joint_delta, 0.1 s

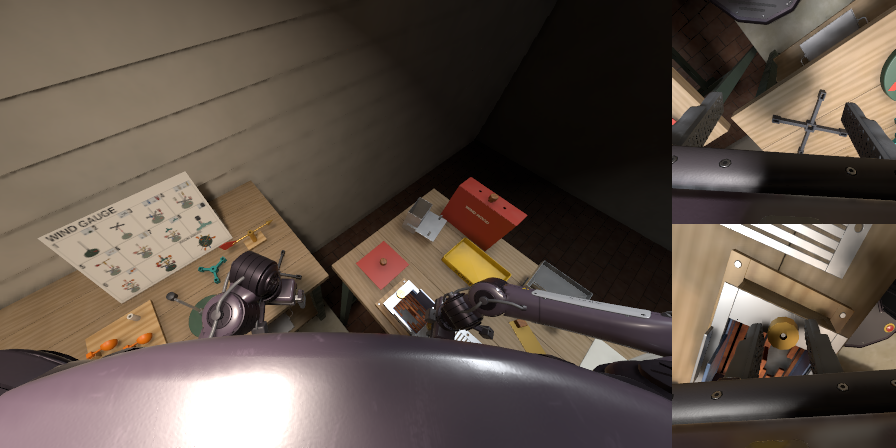R joints 33 69 -90 110 -40 -34 44, 246 -292 73, 0 -1 -100, -94 33 0, 37. L joints -31 9 -16 135 -5 -103 23, 269 148 234, 0 0 -100, 0 100 0, 110. Torso joints 945. Base. Camera 122 -1 842, 54 1 -84, 1 -100 0

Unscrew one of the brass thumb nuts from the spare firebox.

R466499541497490498787500 L499501500499500502501500 B500500500
